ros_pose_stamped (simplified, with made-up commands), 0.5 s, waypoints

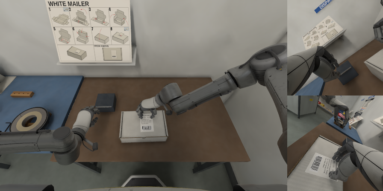R 488 -17 111, -6 2 -100, 14 99 1, 42, tips 14 22 134, 25 80 136, 7 80 136, -12 80 131. L 460 253 168, 57 -3 -82, -82 4 -57, 14, tips 16 -35 135, 24 -65 135, 6 -66 135, -11 -66 131. Base. Head 0 52. Camera 131 1 759, 62 0 -78, 0 -100 0
right_pose: {position: {x: 0.4879, y: -0.0168, z: 0.1106}, orientation: {x: -0.070, y: -0.997, z: -0.007, w: 0.032}}
right_gripper: {position: 0.0419}
right_thumb: {thumb_x: 0.0138, thumb_y: 0.0218, thumb_z: 0.1344}
right_index: {index_x: 0.0249, index_y: 0.0797, index_z: 0.1357}
right_middle: {middle_x: 0.0066, middle_y: 0.0802, middle_z: 0.1358}
right_ring: {ring_x: -0.0117, ring_y: 0.0804, ring_z: 0.1312}
left_pose: {position: {x: 0.4599, y: 0.2532, z: 0.1676}, orientation: {x: -0.659, y: 0.691, z: -0.215, w: 0.206}}
left_gripper: {position: 0.0140}
left_thumb: {thumb_x: 0.0160, thumb_y: -0.0354, thumb_z: 0.1346}
left_index: {index_x: 0.0244, index_y: -0.0654, index_z: 0.1355}
left_middle: {middle_x: 0.0062, middle_y: -0.0658, middle_z: 0.1350}
left_ring: {ring_x: -0.0114, ring_y: -0.0660, ring_z: 0.1311}
base: {forward: 0.0000, left: 0.0000, turn_left: 0.000}
head: {pan: 0.000, tilt: 0.899}

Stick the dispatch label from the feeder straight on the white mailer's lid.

right_pose: {position: {x: 0.5109, y: -0.0174, z: 0.0935}, orientation: {x: -0.071, y: -0.997, z: -0.006, w: 0.031}}
right_gripper: {position: 0.0421}
right_thumb: {thumb_x: 0.0136, thumb_y: 0.0216, thumb_z: 0.1344}
right_index: {index_x: 0.0248, index_y: 0.0794, index_z: 0.1359}
right_middle: {middle_x: 0.0066, middle_y: 0.0800, middle_z: 0.1357}
right_ring: {ring_x: -0.0117, ring_y: 0.0805, ring_z: 0.1311}
left_pose: {position: {x: 0.4598, y: 0.2530, z: 0.1674}, orientation: {x: -0.659, y: 0.691, z: -0.216, w: 0.206}}
left_gripper: {position: 0.0142}
left_thumb: {thumb_x: 0.0163, thumb_y: -0.0353, thumb_z: 0.1346}
left_middle: {middle_x: 0.0056, middle_y: -0.0659, middle_z: 0.1355}
left_ring: {ring_x: -0.0114, ring_y: -0.0658, ring_z: 0.1311}
base: {forward: -0.0001, left: 0.0000, turn_left: 0.000}
head: {pan: -0.001, tilt: 0.899}
